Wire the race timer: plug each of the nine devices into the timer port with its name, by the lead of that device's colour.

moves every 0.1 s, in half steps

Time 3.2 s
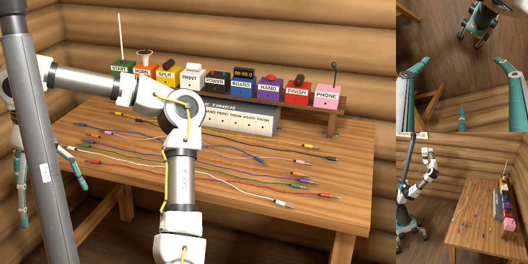C529 R403659453500600500409500459175t500404700i583548700m417548700e485616475

R499498497
R499498506t500506500i495497500m505497500
R500498522502502501500t500512500i490494500m510494500
R501498546504502502500t500512500i490494500m510494500
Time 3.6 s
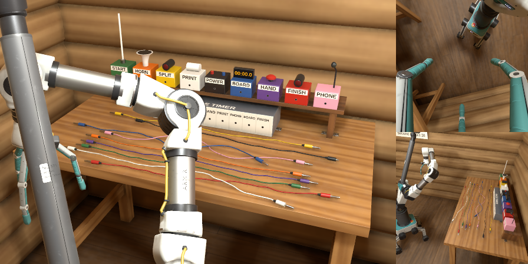C529 R403659456500600500409500460160t500414700i575543700m425543700e485616475

R501498566504504505500t500511500i491495500m509495500
R502498587508504506500t500511500i490495500m510495500
R504498604510506507500t500511500i491495500m509495500
R503498615510506507500t500511500i491495500m509495500
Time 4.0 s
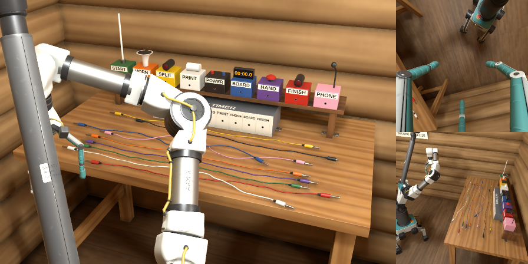C529 R404659472496600504408498462132t500428700i563537700m437537700e488619478

R504498622510506507500t500511500i491494500m509494500
R503500624510506507500t500511500i491494500m509494500
R504498622511506508500t500511500i490494500m510494500
R504498613511506508500t500511500i490495500m510495500
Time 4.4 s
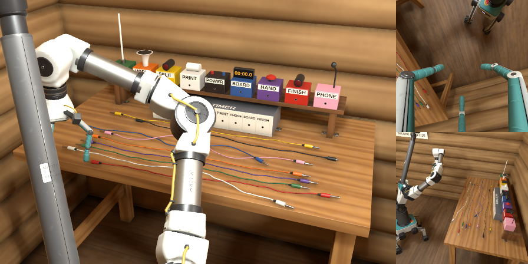C529 R404659495491599509406495465103t500443700i551529700m449529700e491624481

R503498601510506507500t500511500i490495500m510495500e508514511
R502498582508506506500t500512500i490494500m510494500
R501496564t500512500i490494500m510494500
R500498538505502503500t500512500i490494500m510494500
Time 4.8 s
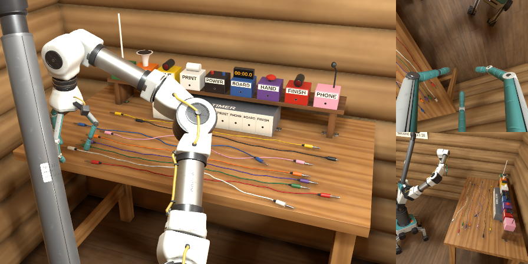C529 R405659510488598513406493468073t500459700i538522700m462522700e492625482

R499498520t500512500i489494500m511494500
Rt500512500i489494500m511494500
R499496497t500506500i490494500m510494500
Rt500504500i495497500m505497500
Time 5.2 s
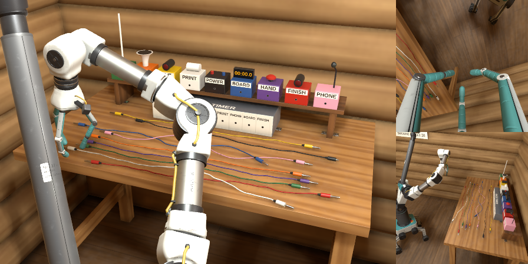C529 R405659512488598515406493468045t500472700i525514700m475514700e492626483

Rt500506499i495497499m505497499
Rt500514496i485491495m515491495
Rt500499500i499500500m501499500
R497496492t500495501i504502501m496502501
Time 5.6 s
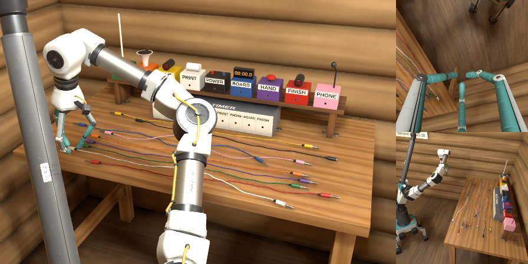C529 R405659512488598515406493468030t500477699i518511698m482510698e492626483

Rt500493502
hold
hold
hold
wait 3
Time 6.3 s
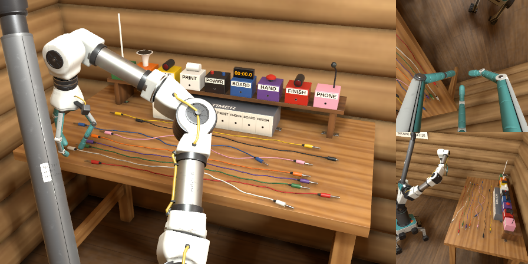C529 R405659511488598515406493468039t500474700i523513699m477513699e492625482

Re499498502
R499500497
Re503494499
Re503494499
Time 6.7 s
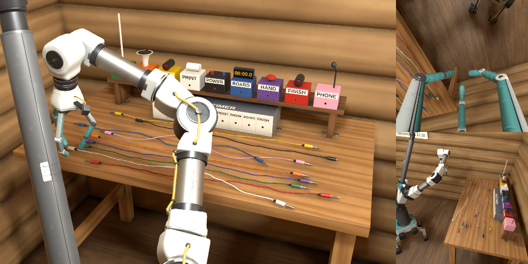C529 R405659511488598515406493468039t500474700i523513699m477513699e492625482

Re503490499
R499498497e503488499
Re504486497
Re504486497
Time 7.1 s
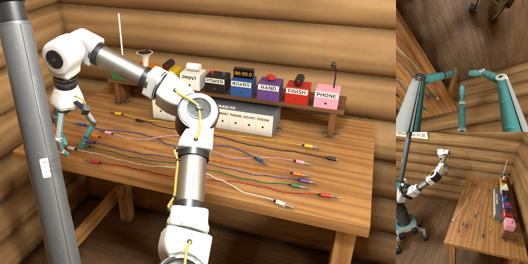C529 R405659511488598515406493468039t500474700i523513699m477513699e493622481

Re504486497
R499498497500500500500e504484497
Re505480496
R499500497e505478496
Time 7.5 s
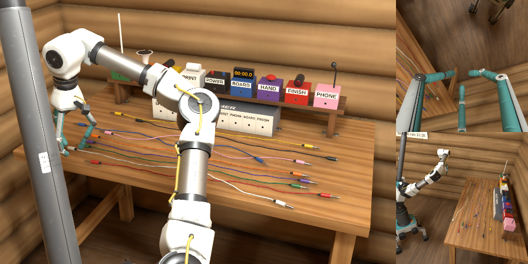C529 R405659511488598514406493468039t500474700i523513699m477513699e494618480

Re507478495
Re505478496
Re505476494
Re505474494
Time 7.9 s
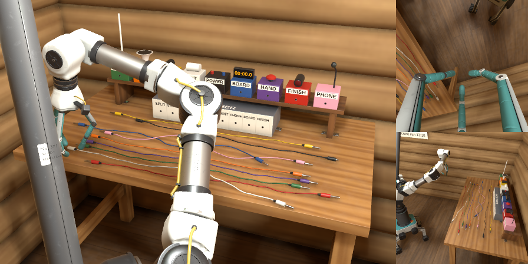C529 R405659511488598514406493468039t500474700i523513699m477513699e496613478

Re506472492
Re504472493
Re504472493
Re504472493
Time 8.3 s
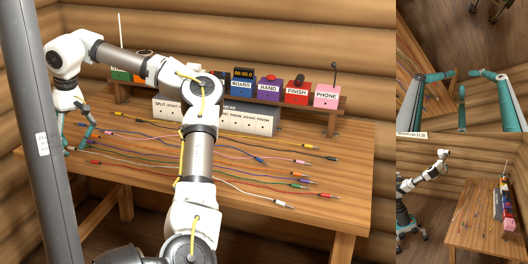C529 R405659511488598514405493468039t500474700i523513699m477513699e497607476

Re504472493
Re503474495
Re503472495
Re503470495
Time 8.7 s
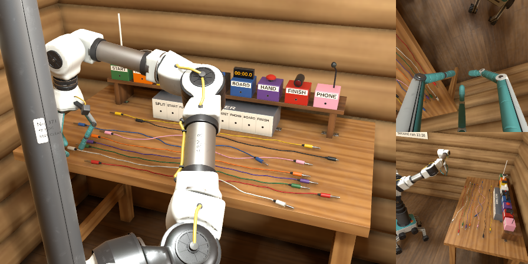C529 R405659511488598514406493468039t500474700i523513699m477513699e497602475

Re501468494
Re501470494
Re502476496
Re502476496
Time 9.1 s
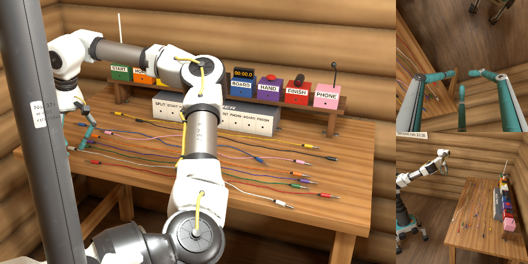C529 R405659511488598514406493468039t500474700i523513699m477513699e498596473

Re501476498
Re501474498
Re501472498
R499498497e499470497
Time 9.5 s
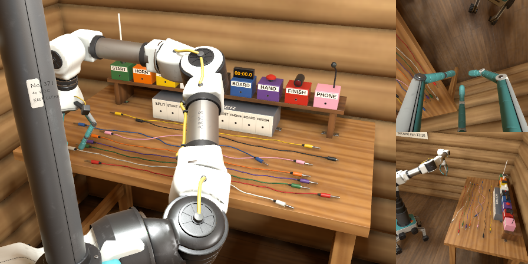C529 R405659511488598514406493468039t500474700i523513699m477513699e498590472

Re499472497
Re500476500
Re500476500
Re500476500
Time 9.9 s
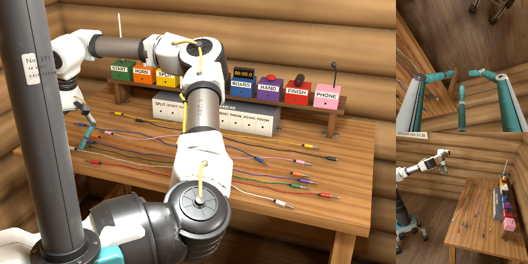C529 R405659511488598514406493468039t500474700i523513699m477513699e498585472

Re500478500
Re499480502
R499496497e499478502
Re499476502
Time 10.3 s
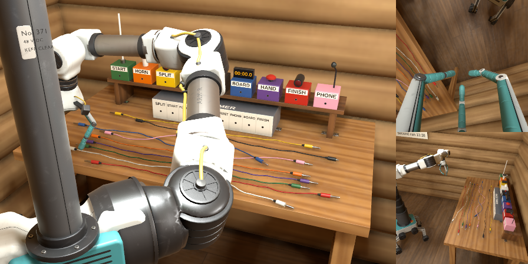C529 R405659511488598514406493468039t500474700i523513699m477513699e497580472

Re499476502
Re499476502
Re498478504
Re498476504
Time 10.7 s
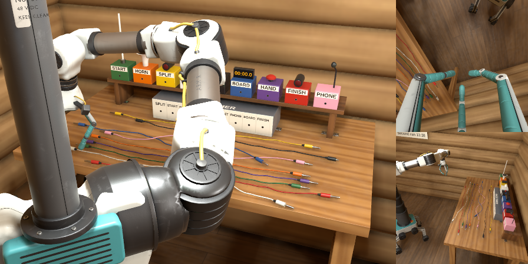C529 R405659511488598514406493468039t500474700i523513699m477513699e497576472

Re498474504
Re496474503
Re496478503
R499496497e498482504
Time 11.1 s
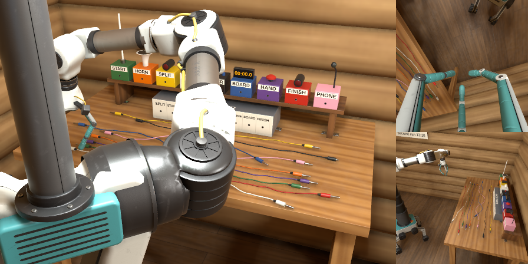C529 R405659511488598514406493468039t500474700i523513699m477513699e496570472

Re498484504
Re498486504
Re498488504
hold
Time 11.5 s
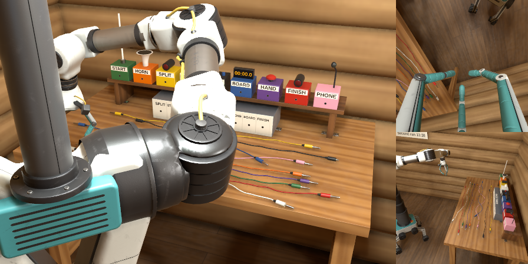C529 R405659511488598514406493468039t500474700i523513699m477513699e496567473

Re499490502
Re499492502
hold
Re499496502
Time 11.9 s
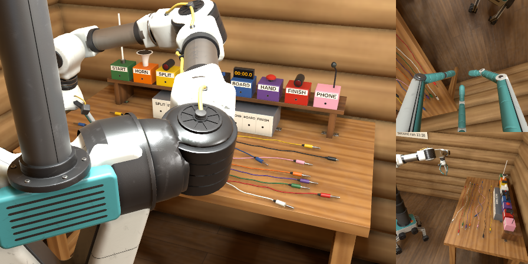C529 R405659511488598514406493468039t500474700i523513699m477513699e495565473

hold
Re499496502
hold
hold
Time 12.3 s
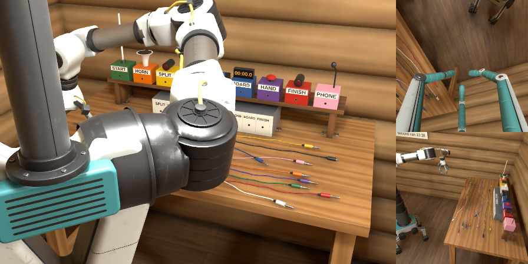C529 R405659511488598514406493468039t500474700i523513699m477513699e495564473

hold
hold
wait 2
Re499496502
R499498497e496490503
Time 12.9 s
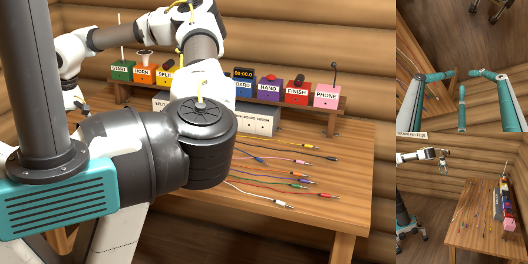C529 R405659511488598514406493468039t500474700i523513699m477513699e495564473

Re496484503
Re495484504
Re496484503
R499496497e496486503
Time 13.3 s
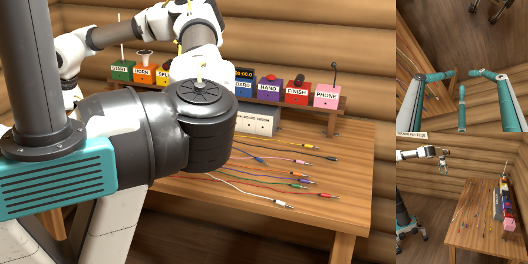C529 R404659511488598514406493468039t500474700i523513699m477513699e494560474

Re496490503
hold
hold
hold
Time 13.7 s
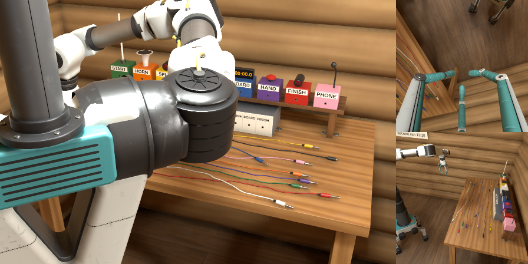C529 R405659511488598514406493468039t500474700i523513699m477513699e493558474

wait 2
R498496495
R492498489499498502500
R482504479496494507500
R466510462492488511500e504516502
